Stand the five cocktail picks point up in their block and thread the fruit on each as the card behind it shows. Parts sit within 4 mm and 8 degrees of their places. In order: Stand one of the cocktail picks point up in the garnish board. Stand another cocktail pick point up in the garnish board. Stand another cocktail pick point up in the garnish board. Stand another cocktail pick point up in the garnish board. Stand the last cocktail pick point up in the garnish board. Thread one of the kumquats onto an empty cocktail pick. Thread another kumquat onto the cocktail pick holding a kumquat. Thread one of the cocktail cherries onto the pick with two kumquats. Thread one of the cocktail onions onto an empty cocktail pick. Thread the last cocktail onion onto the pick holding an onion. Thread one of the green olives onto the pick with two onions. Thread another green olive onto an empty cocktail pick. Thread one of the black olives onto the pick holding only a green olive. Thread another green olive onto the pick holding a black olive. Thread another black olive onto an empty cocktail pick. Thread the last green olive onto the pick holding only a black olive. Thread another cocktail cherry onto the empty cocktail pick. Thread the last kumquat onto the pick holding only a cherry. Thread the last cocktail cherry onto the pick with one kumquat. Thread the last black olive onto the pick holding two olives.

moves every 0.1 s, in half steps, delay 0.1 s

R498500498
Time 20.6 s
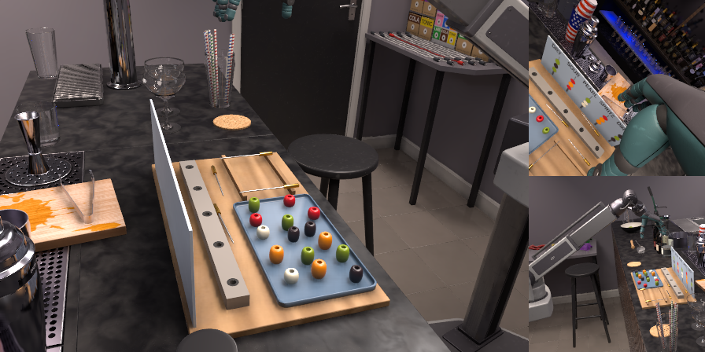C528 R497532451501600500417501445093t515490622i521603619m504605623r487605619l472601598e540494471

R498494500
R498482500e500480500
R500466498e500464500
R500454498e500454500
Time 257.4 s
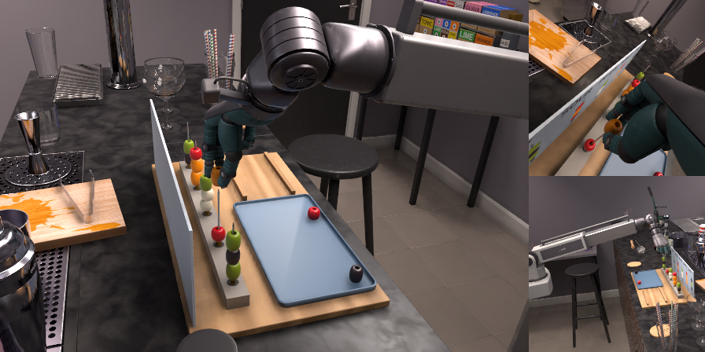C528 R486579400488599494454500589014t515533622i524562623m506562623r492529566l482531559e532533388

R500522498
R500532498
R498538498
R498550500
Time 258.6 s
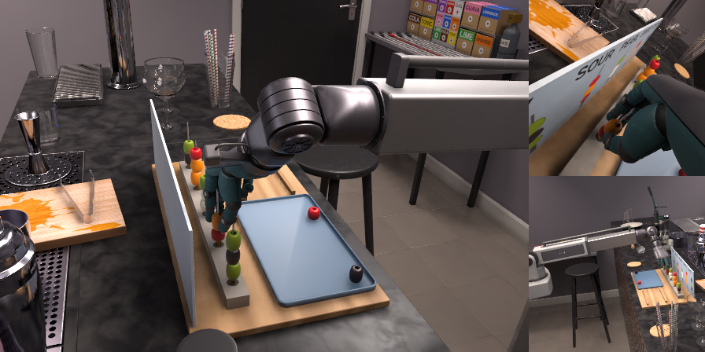C528 R486598400488599494454500589014t515533622i524562623m506562623r492529566l482531559e532550388

Rt500499500i500501500m500501500r500500501l500500501
Rr500500501l500500501
Rt500499500i500501500m500501500r499500500
Ri500501500m500501500r500500499
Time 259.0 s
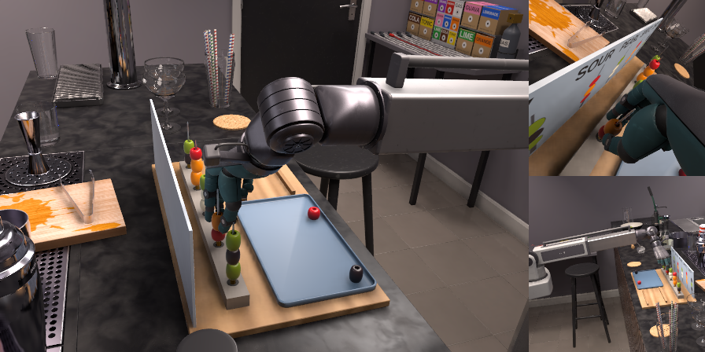C528 R486598400488599494454500589017t514531623i524563623m506563623r492529567l482531559e532550388

Rt500497500i500503500m500504500
Rt500495500i500505500m500506500r500500503l500500502
Ri500505500r500500505
Rt501498499i500503500m500502500r500500506l501500506
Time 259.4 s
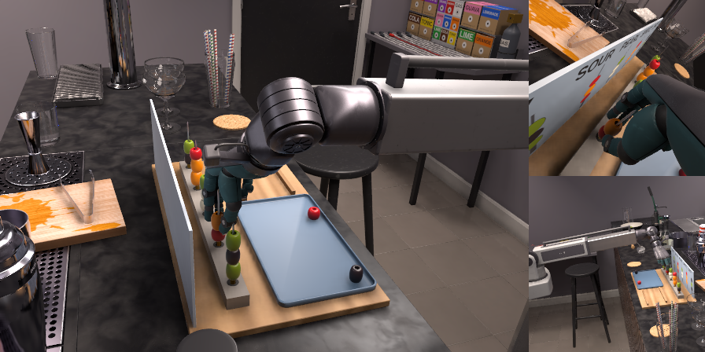C528 R486598400488599494454500589025t514528623i524567623m506567623r492529568l482531560e532550388

Ri500501500r499502508l500501507
Ri500499500l500502507
Rl500502506
Rr500501502l500501504
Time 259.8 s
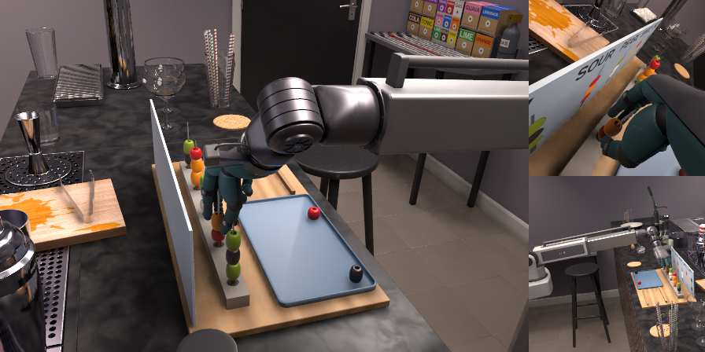C528 R486598400488599494454500589027t515527622i524569623m506568623r491531577l482532567e532550388

Rl500500502
hold
Rl500500501
R500496502
R509478504
R521460512
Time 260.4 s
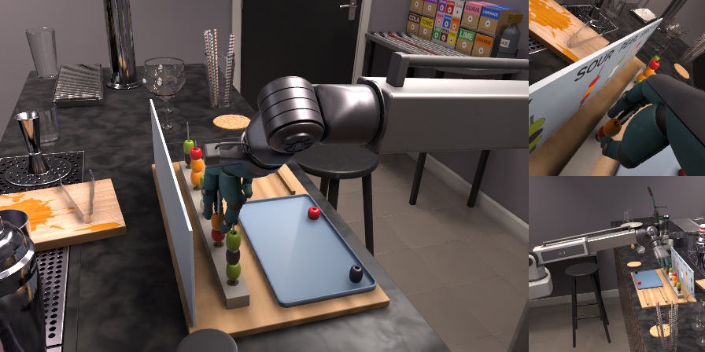C528 R487596400488599494454500589027t515527622i524568623m506568623r491531578l482532570e533548389

R541466525
R558484536
R572498547
R578508556
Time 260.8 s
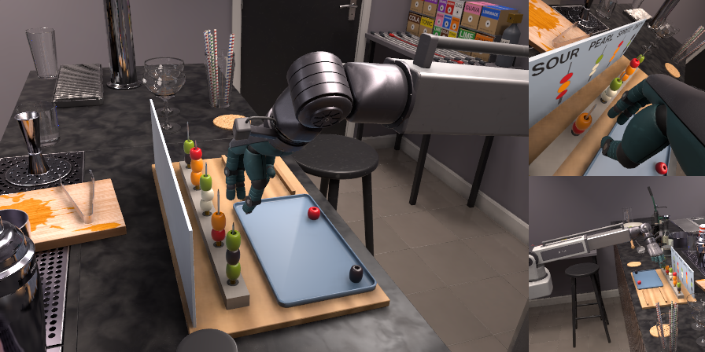C528 R499591407488599494454500589027t515527622i524568623m506568623r491531578l482532570e544544395

R581514560
R583516561
R583516561
R576520557
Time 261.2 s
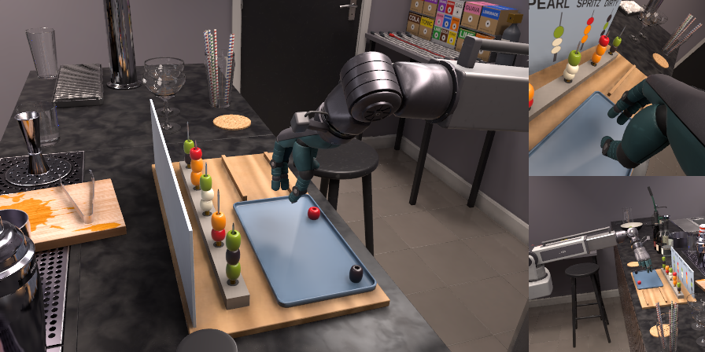C528 R517594420487599494454500589027t515527622i524568623m506568623r491531578l482532570e563547407

R557534542
R534542526
R514530511
hold
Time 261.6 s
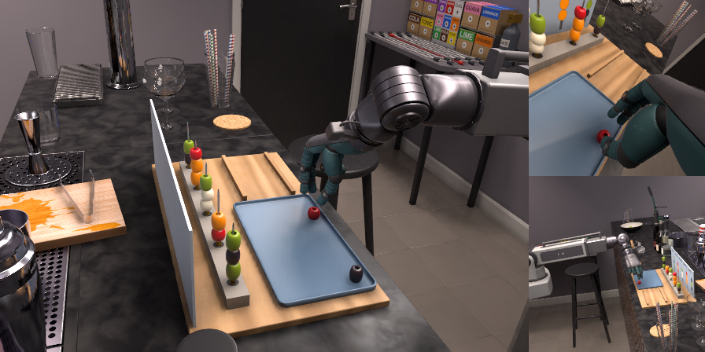C528 R525601427488599494454500589027t515527622i524568623m506568623r491531578l482532570e572553413

hold
hold
hold
R498516500
R498532500498502500500
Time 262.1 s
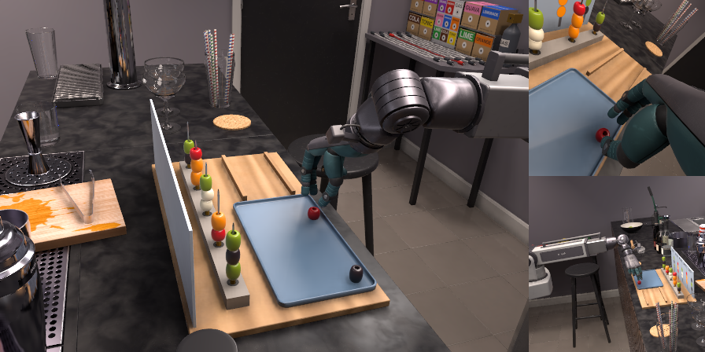C528 R525601427488599494454500589027t515527622i524568623m506568623r491531578l482532570e572553413

R498538500
R498534498500500500500
R500520498
hold
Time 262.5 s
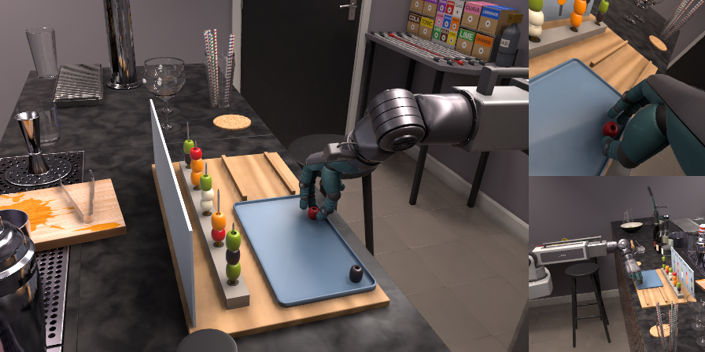C528 R525609427488599493454500589027t515527622i524568623m506568623r491531578l482532570e572559413

R498500500
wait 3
Rt500503500i500496500m501496500
Rt500504500i500495500m501495500
Ri500495500m500495500
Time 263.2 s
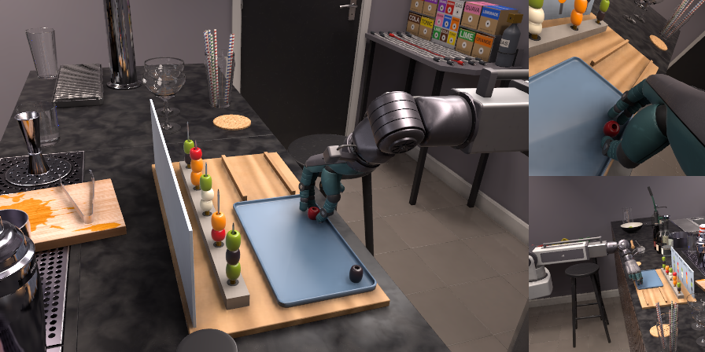C528 R525609427488599493454500589024t515528622i524566623m506567623r491531578l482532570e572560413

Rt500504500i500494499m500494500
Rt500504500i500495499m500494500
Rt500499500i500495499m500497500
Rt500502499i499501500m500498499
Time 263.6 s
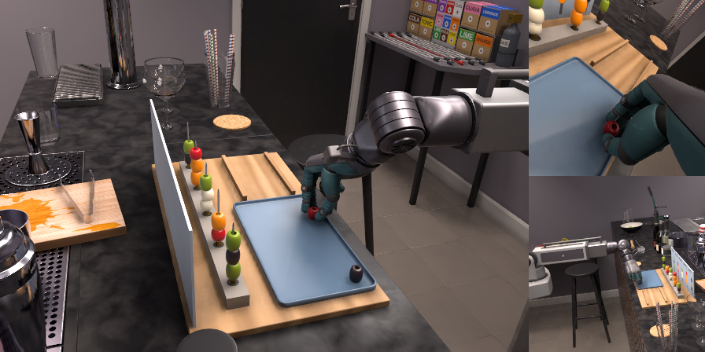C528 R525609427488599493454500589015t515530622i524560622m507561624r491531578l482532570e572560413

Rt500508498i499500500m500497498r500499497l501500498
R495486497t501510497r500499496l501499496
R491458494i500498500m500496499r500499496l502499496
R476438480t500507498i500496499m499494498r500499496l502499496
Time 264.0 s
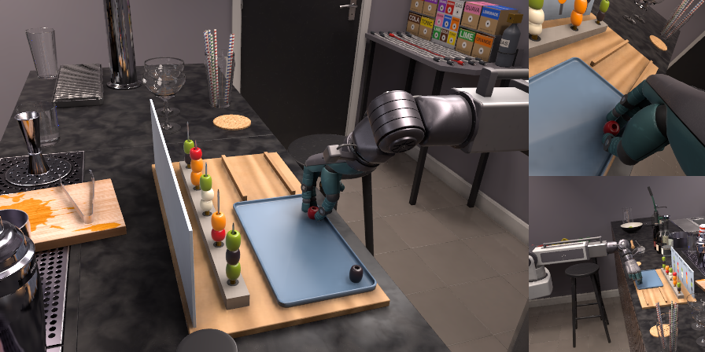C528 R525607427488599493454500589014t516532622i524562623m507562623r491531576l482531567e571556413

R454434464t500506499r500499496l501500496
R436440451r500499496l501499496
R428446445t500506498m500496498r500499496l501500497
R424446441i499498500r500499496l500500497
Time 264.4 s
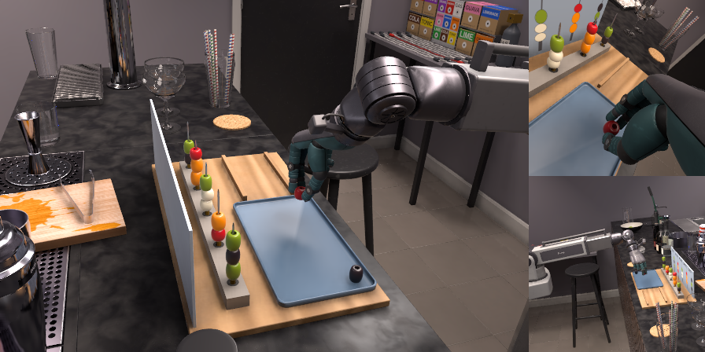C528 R517595420488599493454500589013t515532622i524560622m506560623r492530572l483531563e562547407

R424446441
R424448443r500499496
R424454445500498500500
R428468453
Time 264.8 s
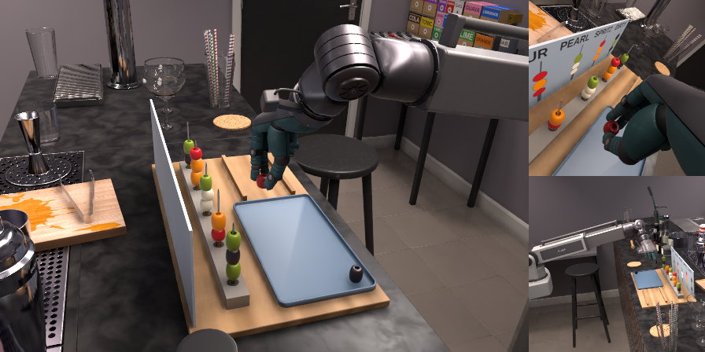C528 R499582406488599494454500589013t515532622i524561623m506560623r492528568l483531560e542535393

R432486464
R449498479
R476502490
hold
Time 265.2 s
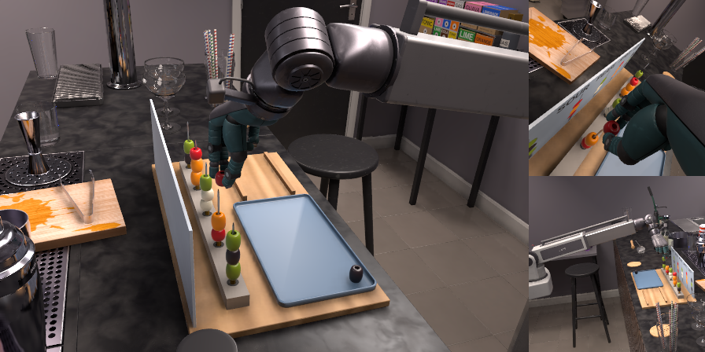C528 R487579400489599494454500589013t515532622i524561623m506560623r492528568l483531559e532533388

hold
hold
hold
R498510502
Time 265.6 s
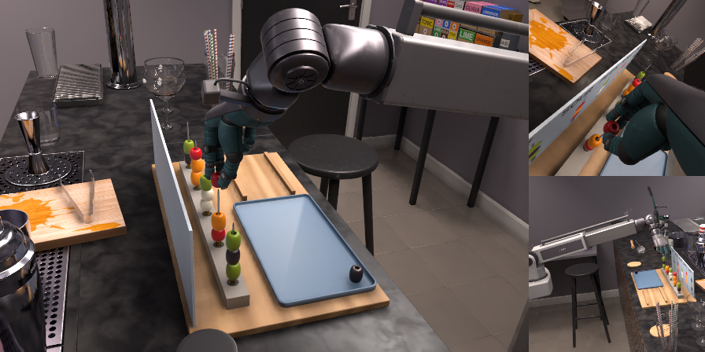C528 R486579400488599493454500589013t515532622i524561623m506560623r492528568l483531559e532533388

R498522502
R500532500
R500538500
R498544500
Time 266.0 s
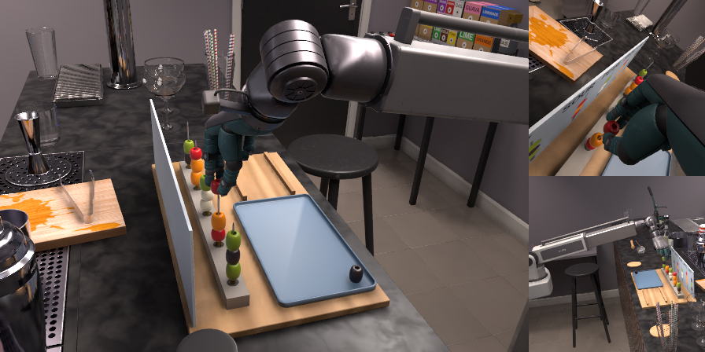C528 R486583400488599493454500589013t515532622i524561623m506560623r492528568l483531559e532537389

R498542500
R500528500
hold
hold
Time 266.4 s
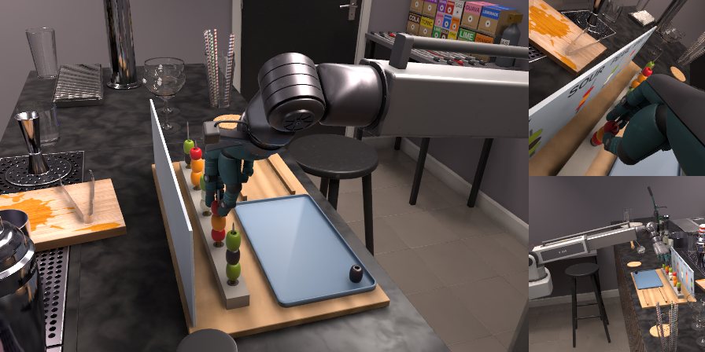C528 R486591400488599494454500589013t515532622i524561623m506560623r492528568l483531559e532544389

hold
Rt500505499m500498500l501500500
Rt500502500i500499500m500499500r500500499l501500500
Rt500499500i500501500m500500499r500500501l500500501
